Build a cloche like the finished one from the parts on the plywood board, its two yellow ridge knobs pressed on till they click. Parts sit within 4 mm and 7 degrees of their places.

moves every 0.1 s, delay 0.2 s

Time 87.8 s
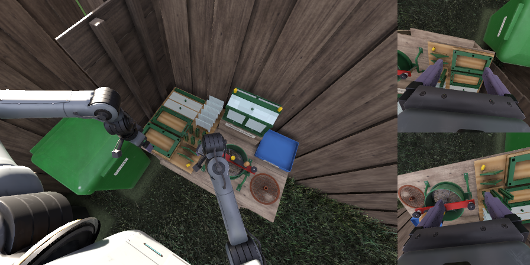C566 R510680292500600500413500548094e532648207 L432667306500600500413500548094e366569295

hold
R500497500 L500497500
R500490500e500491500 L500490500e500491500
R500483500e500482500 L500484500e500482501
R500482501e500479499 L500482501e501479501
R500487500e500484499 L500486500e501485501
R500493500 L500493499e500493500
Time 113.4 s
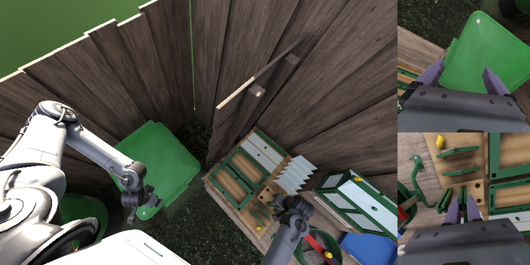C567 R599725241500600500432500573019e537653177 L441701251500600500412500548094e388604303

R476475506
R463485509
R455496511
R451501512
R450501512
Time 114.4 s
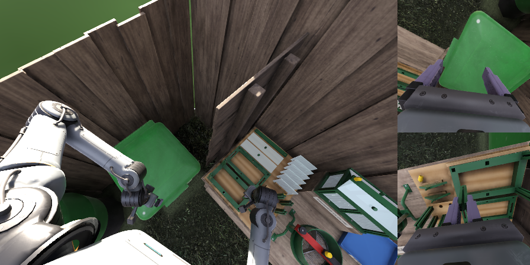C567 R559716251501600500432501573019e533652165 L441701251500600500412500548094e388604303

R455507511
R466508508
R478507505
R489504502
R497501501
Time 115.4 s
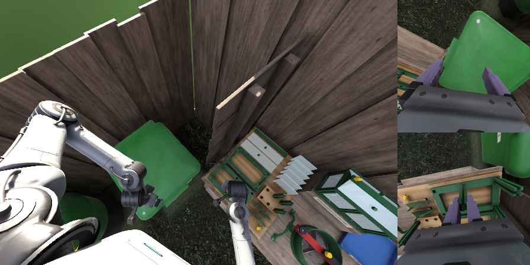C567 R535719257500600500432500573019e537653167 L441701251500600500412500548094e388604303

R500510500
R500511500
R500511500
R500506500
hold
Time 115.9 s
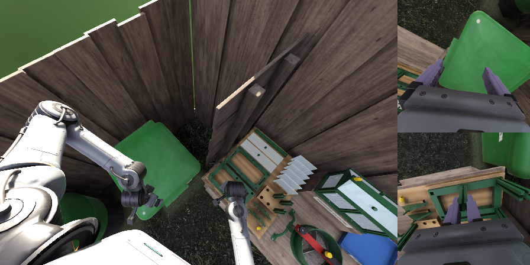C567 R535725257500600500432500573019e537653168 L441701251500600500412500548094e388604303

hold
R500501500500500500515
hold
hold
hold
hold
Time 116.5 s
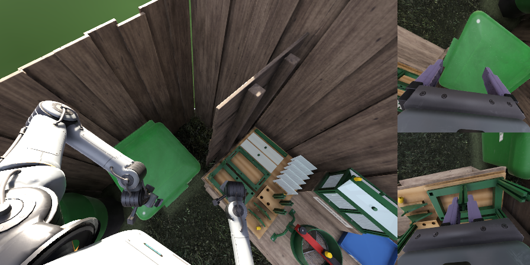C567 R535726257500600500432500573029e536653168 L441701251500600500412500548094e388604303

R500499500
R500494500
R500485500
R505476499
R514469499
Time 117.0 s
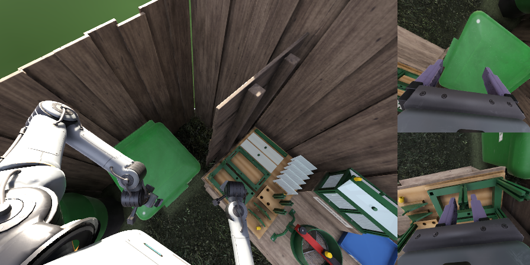C567 R535724257500600500432500573034e536653168 L441701251500600500412500548094e388604303

R527474498
R540489498
R547499497
R550502496
R550502496
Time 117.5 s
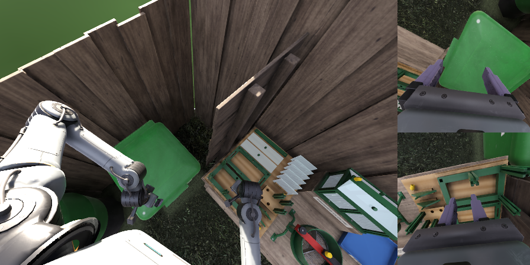C567 R549713256500600500432500573034e536652166 L441701251500600500412500548094e388604303

R550502497
R550502497
R551501497
R551501496
R550501497
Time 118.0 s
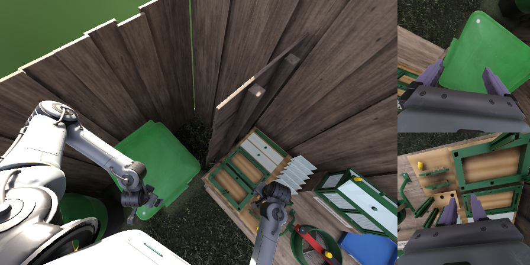C567 R577714254500600500432500573034e534653173 L441701251500600500412500548094e388604303

R549501497
R549501497
R542501497
R530500498500500500500
R517501499
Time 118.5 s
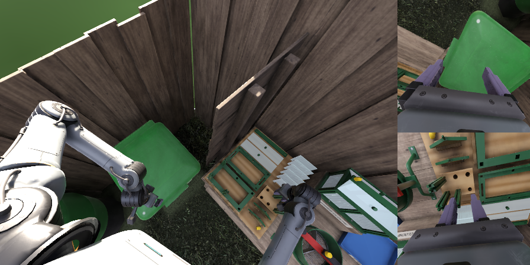C567 R604715252500600500432500573034e542653184 L441701251500600500412500548094e388604303

hold
R501500500
hold
hold
R500506499
R500514499
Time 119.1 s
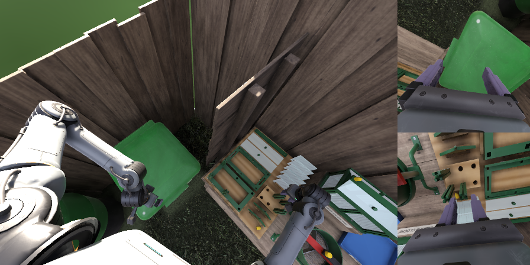C567 R610715252500600500432500573034e546652188 L441701251500600500412500548094e388604303

R500520500
R500521501
R500517500
R500512500
R500506500
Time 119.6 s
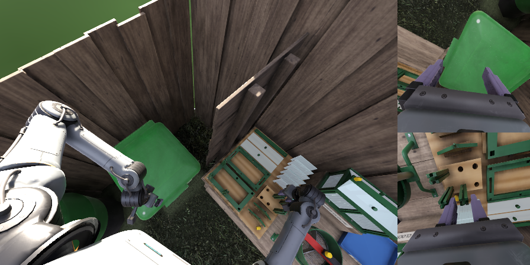C567 R610723251500600500432500573034e548652188 L441701251500600500412500548094e388604303

hold
hold
R500500500500500500466
hold
hold
hold
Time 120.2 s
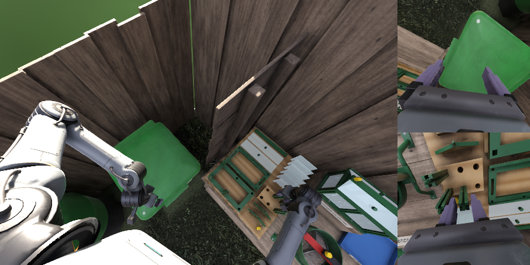C567 R610726251500600500432500573034e548652188 L441701251500600500412500548094e388604303

hold
hold
R500498500
R500488500
R498478501
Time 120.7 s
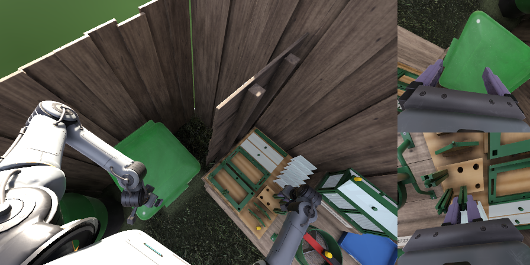C567 R610726251500600500432500573019e548652189 L441701251500600500412500548094e388604303

R487475507
R473477513
R461487518
R455497521
R452501523
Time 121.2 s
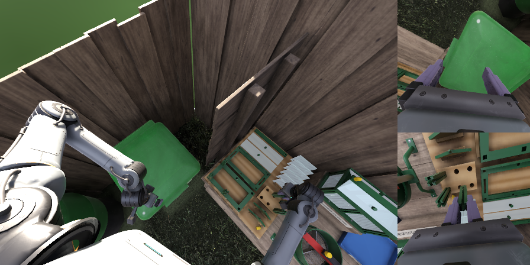C567 R604716254500600500432500573019e544653187 L441701251500600500412500548094e388604303

R451501524
R451501524
R452502524
R453504523
R455506522
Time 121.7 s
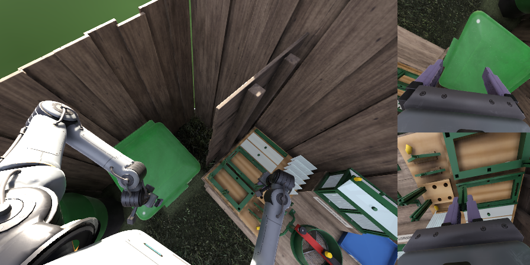C567 R578715267500600500432500573019e540653185 L441701251500600500412500548094e388604303

R465508516
R478508511
R490505505
hold
hold
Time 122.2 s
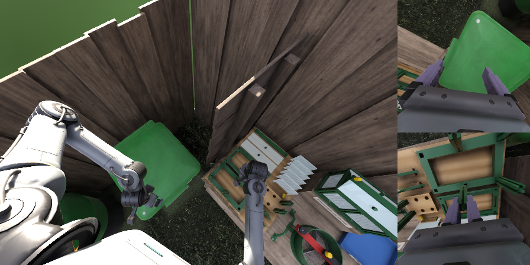C567 R558719277500600500432500573019e538653189 L441701251500600500412500548094e388604303

hold
R500503500
R500506500
R500509500
R501510500
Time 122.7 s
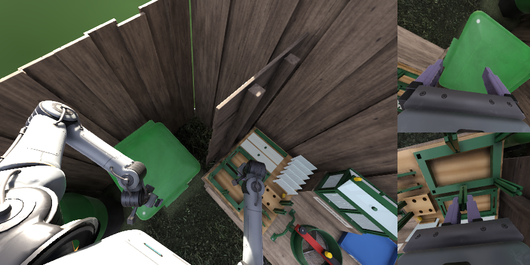C567 R557720277500600500432500573019e538653190 L441701251500600500412500548094e388604303

R500511499
R500511500
R500507500
hold
hold
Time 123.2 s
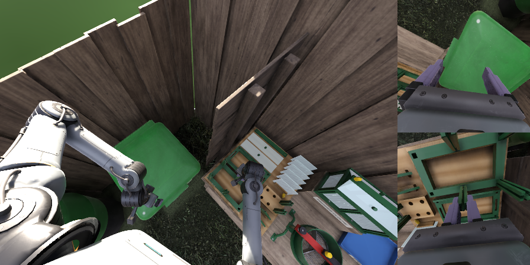C567 R557725277500600500432500573019e538653190 L441701251500600500412500548094e388604303

R500500500500500500515
hold
hold
hold
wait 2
R500494500
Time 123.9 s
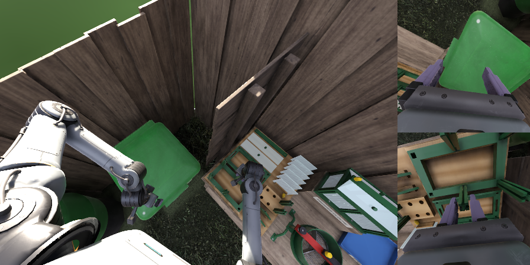C567 R557726277500600500432500573034e538653191 L441701251500600500412500548094e388604303

R500484500
R504475496
R512470489
R522476480
R532490472
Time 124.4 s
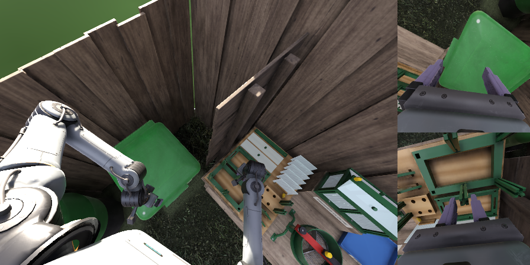C567 R558719277500600500432500573034e538653189 L441701251500600500412500548094e388604303

R537500467
R539502465
R539502466
R539502466
R539502466
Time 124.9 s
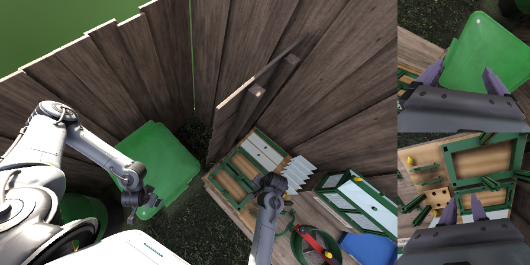C567 R573713263500600500432500573034e537653179 L441701251500600500412500548094e388604303

R539502465
R539502465
R538502466
R533501472
R524501480
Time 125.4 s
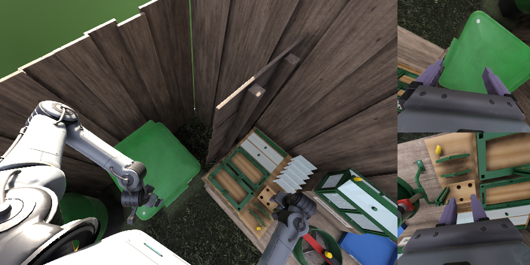C567 R596715242499600500432499573034e534653177 L441701251500600500412500548094e388604303

R514501488
hold
R501500499
hold
hold
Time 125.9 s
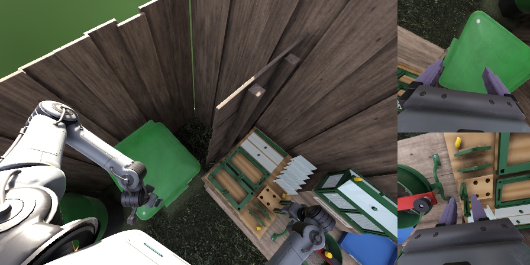C567 R607715232500600500432500573034e535653178 L441701251500600500412500548094e388604303

R500507500
R500514500
R500519500
R500521500
R500518500
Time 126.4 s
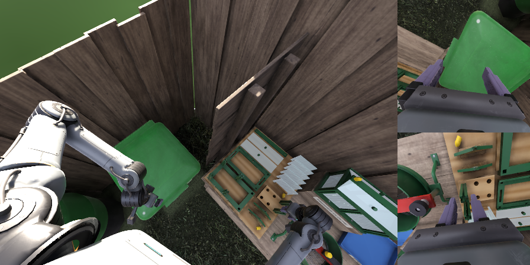C567 R608719232500600500432500573034e536653178 L441701251500600500412500548094e388604303

R500512501
R500506501
hold
hold
R500499500500500500466
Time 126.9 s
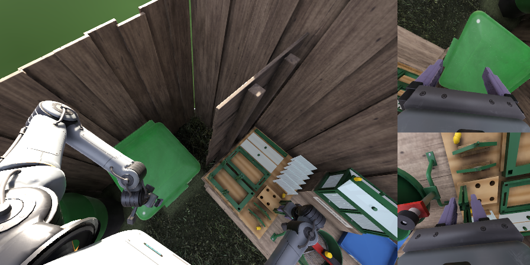C567 R608726232500600500432500573034e537653178 L441701251500600500412500548094e388604303

hold
hold
hold
hold
hold
R500499500
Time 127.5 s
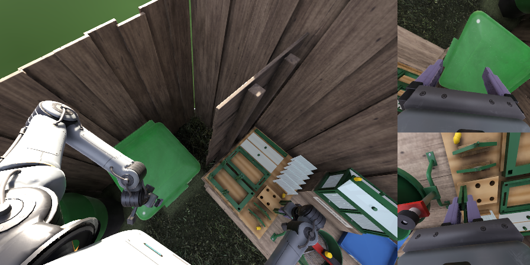C567 R608726232500600500432500573019e537653178 L441701251500600500412500548094e388604303

R500491500
R498482501
R492475506
R485474512
R475483521
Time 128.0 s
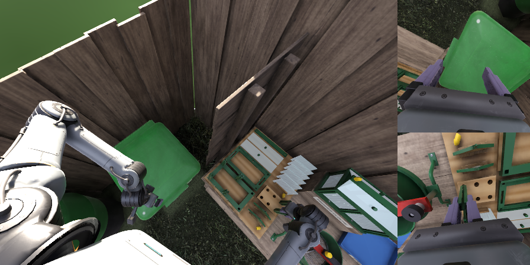C567 R607721233500600500432500573019e536653178 L441701251500600500412500548094e388604303

R467494527
R462500527
R460501523
R457501512
R456501498
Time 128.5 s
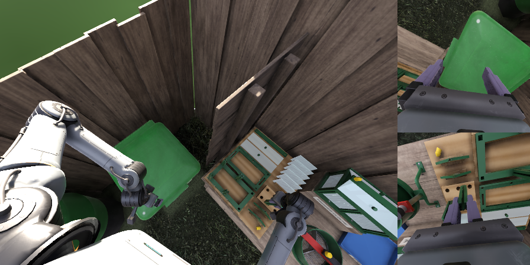C567 R590715245500600500432500573019e534653175 L441701251500600500412500548094e388604303

R456502486
R458503480
R460505478
R463508479
R472509485
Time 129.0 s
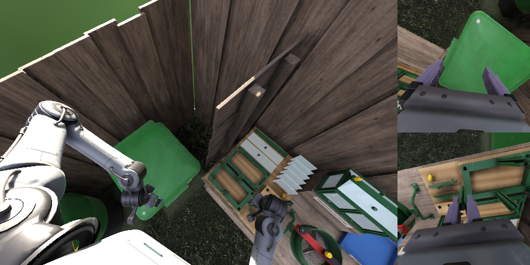C567 R567716241500600500432500573019e528651161 L441701251500600500412500548094e388604303

R482507491
R492503496
hold
hold
hold
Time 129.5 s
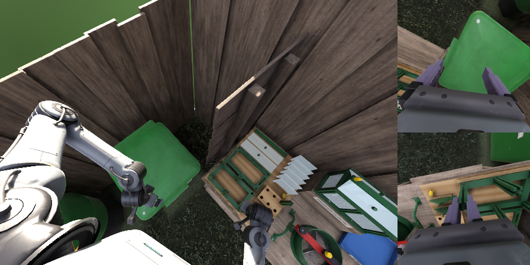C567 R555719235500600500432500573019e527648150 L441701251500600500412500548094e388604303

R500504501
R500507501
R500508501
R500510500
R500511500
R500510500
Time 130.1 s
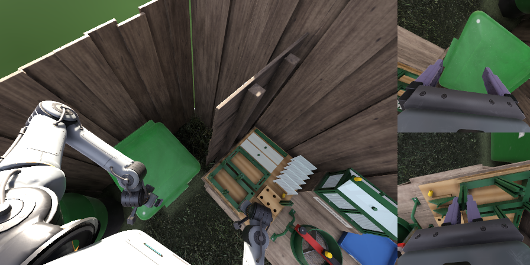C567 R556721235500600500432500573019e527648151 L441701251500600500412500548094e388604303

R500506500e506501499
R500502500e506500498
hold
hold
hold
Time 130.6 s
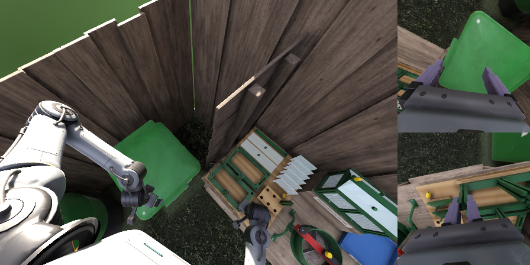C567 R556725235500600500432500573019e528648152 L441700251500600500412500548094e388604303

R500501500500500500515
hold
hold
hold
hold
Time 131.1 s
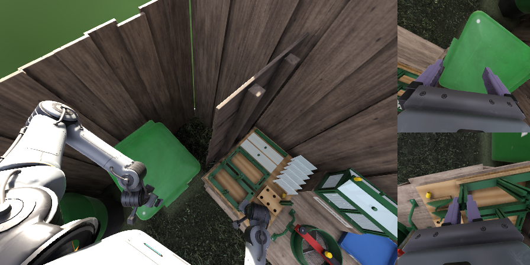C567 R556726235500600500432500573019e528648152 L441701251500600500412500548094e388604303

R500500500
R500498500
R500490500
R502480500
R509472501
